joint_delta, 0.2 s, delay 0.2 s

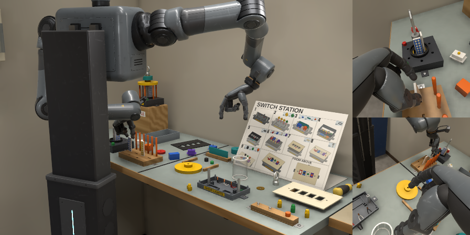R joints 52 99 -78 106 135 -70 -83, 353 -393 243, -32 -5 -95, 0 100 -5, 53, tips 17 -1 124, 28 94 125, 6 44 75, -13 40 66. L joints -12 11 -48 103 -37 -94 133, 396 119 100, 32 -13 -94, -17 -98 8, 14, tips 16 -25 123, 25 -68 125, 6 -43 75, -13 -40 66. Torso joints 894. Base. Camera -1151 -834 581, 89 41 -21, 42 -91 -1

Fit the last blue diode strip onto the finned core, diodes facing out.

R500499500500500500501500t500500500i500500500m500500500r500500500 L501503500488506511509492t501495500i500506500m500499499r500500500 B500500500
